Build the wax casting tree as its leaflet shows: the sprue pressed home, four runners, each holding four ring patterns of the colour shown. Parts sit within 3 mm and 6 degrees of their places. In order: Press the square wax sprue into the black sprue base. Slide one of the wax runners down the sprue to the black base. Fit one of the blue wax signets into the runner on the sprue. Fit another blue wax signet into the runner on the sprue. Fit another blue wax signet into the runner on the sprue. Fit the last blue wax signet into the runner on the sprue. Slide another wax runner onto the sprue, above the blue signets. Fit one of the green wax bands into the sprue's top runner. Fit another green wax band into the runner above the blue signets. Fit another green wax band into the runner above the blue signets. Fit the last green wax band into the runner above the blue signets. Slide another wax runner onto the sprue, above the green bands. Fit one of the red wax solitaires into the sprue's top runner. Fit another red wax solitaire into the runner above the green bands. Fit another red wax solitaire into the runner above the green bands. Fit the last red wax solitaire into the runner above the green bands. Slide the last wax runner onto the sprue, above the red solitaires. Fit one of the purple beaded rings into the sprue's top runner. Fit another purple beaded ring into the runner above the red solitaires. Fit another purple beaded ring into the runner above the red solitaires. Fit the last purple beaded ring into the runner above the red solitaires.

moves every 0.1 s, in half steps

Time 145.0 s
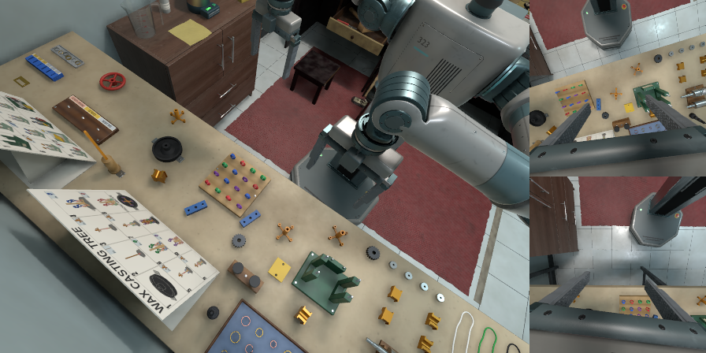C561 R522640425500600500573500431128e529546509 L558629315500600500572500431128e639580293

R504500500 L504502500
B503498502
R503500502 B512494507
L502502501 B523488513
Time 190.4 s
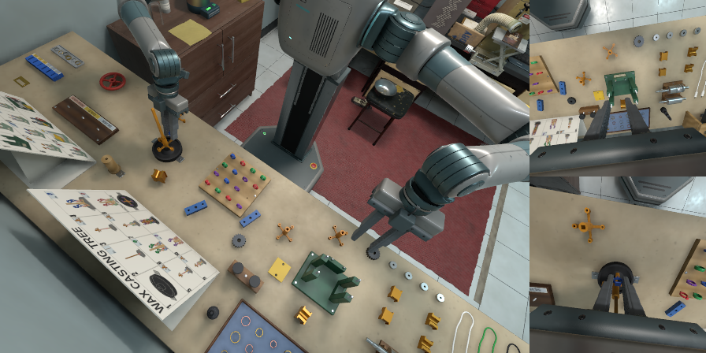C561 R441694387491597478581494442021e411622480 L578644285485597479581500442035e668596334

hold
hold
hold
R508494512
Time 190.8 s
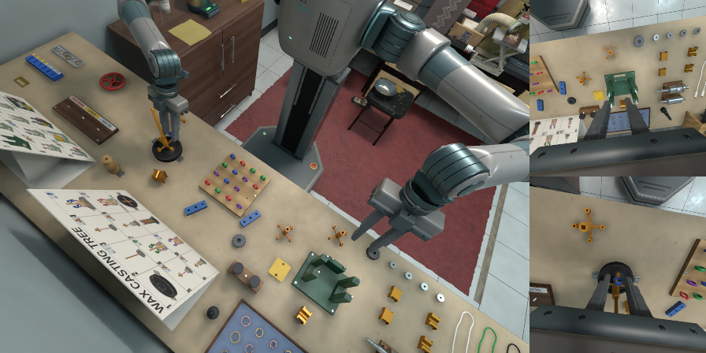C561 R441694387491597478581494442035e411622480 L578644285485597479581500442035e668596334

R519480530
R533470536
R545466530502500501500
R564472505
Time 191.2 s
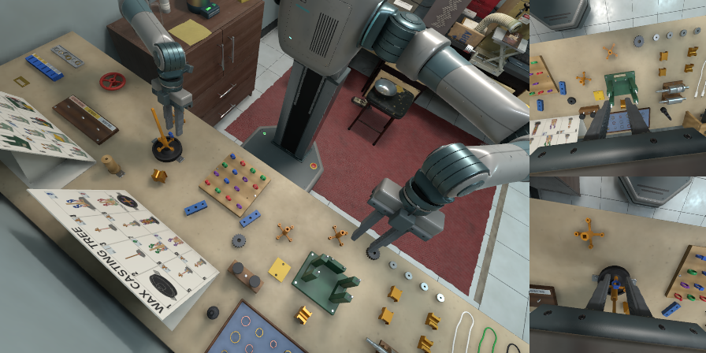C561 R445690391491597478581494442035e410620482 L578644286485597479581500442035e668596334

R588478470503498503500
R607484436
R619488412503498503500
R622494396e563510327
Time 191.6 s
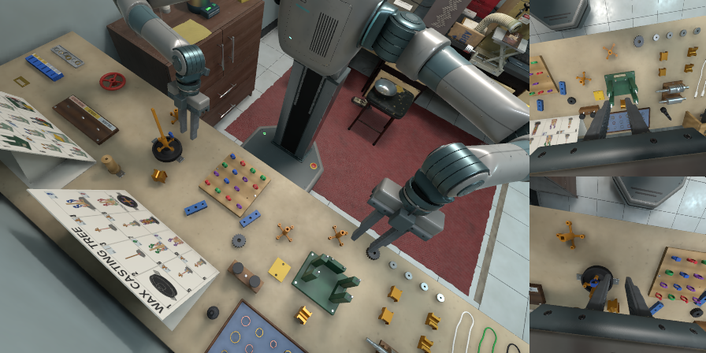C561 R460687384490597479582496442035e414621465 L578644285485597479581500442035e667596334

R621498388503500503500
R618502385
R617502381502500504500
R609508388
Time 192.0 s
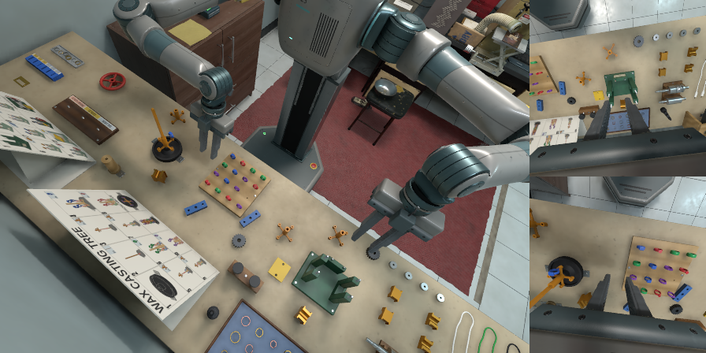C561 R478687365488598482582499442035e426622438 L578644285485597479581500442035e668596334

R595516400
R573534426499500502500
R544558454
R521574478
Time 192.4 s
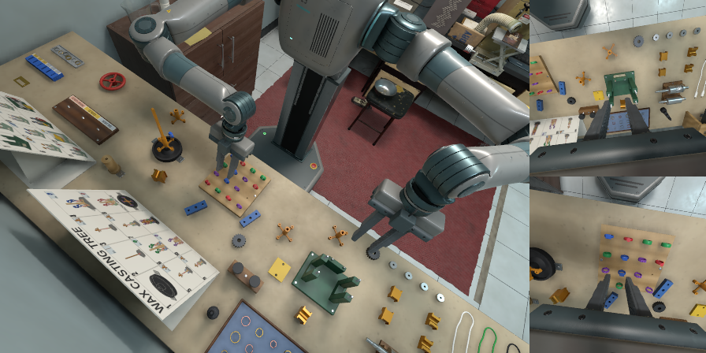C561 R492692351487598482582500442035e439624423 L578644285485597479581500442035e668596334

R508580494
R503564500
R503540503
R500520503
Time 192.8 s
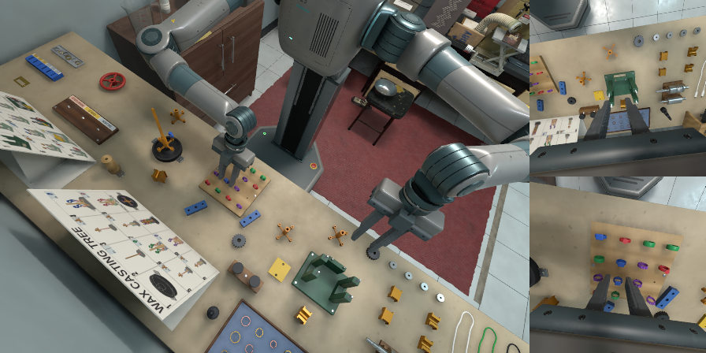C561 R493702349487597482582500442035e441630422 L578644285485597479581500442035e667595334

hold
hold
hold
hold
R502500504500500500465
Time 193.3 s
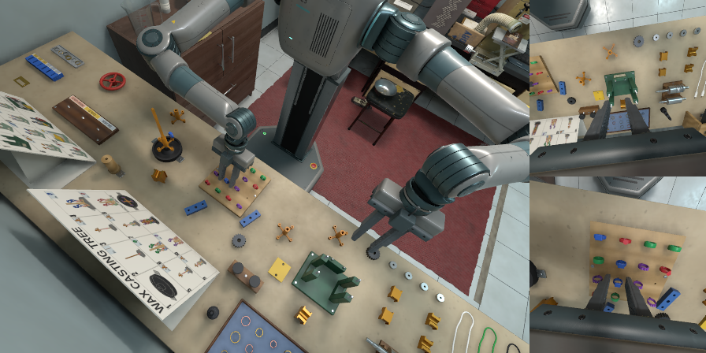C561 R493703349487597481582500442035e441631423 L578644285485597479581500442035e668596334

hold
hold
hold
R502486501
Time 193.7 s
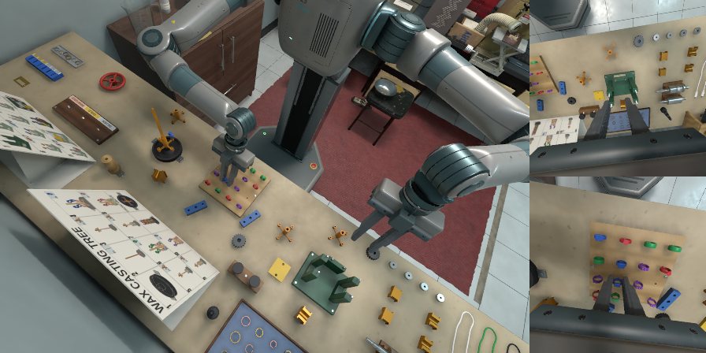C561 R493703349487597482582500442021e441631423 L578644285485597479581500442035e668596334

R502460501
R499434504500504500500
R494418508498510499500
R473424516500526500500
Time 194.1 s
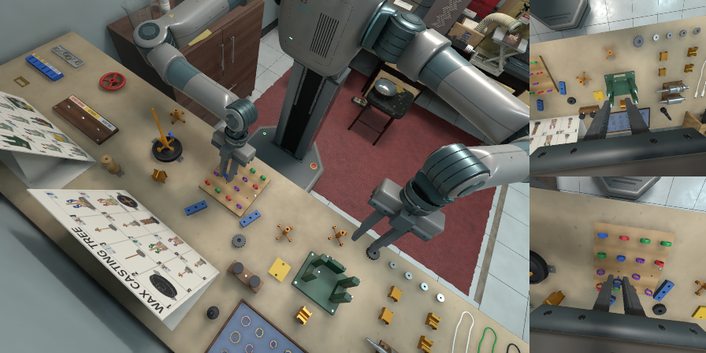C561 R492693350486597482580500440021e440626422 L578644285485597479581500442035e668596334

R450444528500550500500
R424468540500574500500
R403484549500594500500
R392494556500606500500
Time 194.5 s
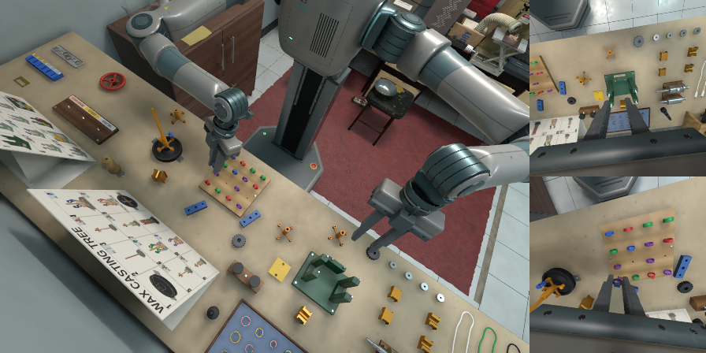C561 R480687355481597488550499413021e436623426 L578644285485597479581500442035e668596334

R387498559500612500500e468498538
R386500560500616500500e466490540
R383500563502616501500e462470541
R382502571500614500500e459476552
